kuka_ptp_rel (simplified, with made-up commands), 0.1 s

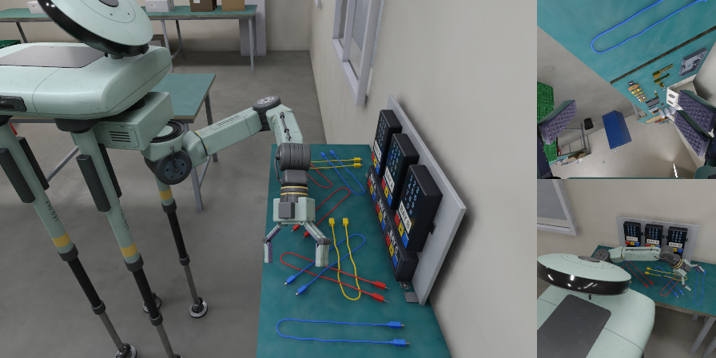R joints -47 99 77 121 -110 -51 37, 634 -280 180, 9 -72 -69, 91 -21 35, 120. Torso joints 618. Base. Camera 673 -767 777, -15 79 -59, 99 17 -2

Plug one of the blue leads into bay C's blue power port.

PTP_REL {A1 1.10, A2 0.25, A3 0.29, A4 -1.59, A5 -0.66, A6 -4.58, A7 2.53}
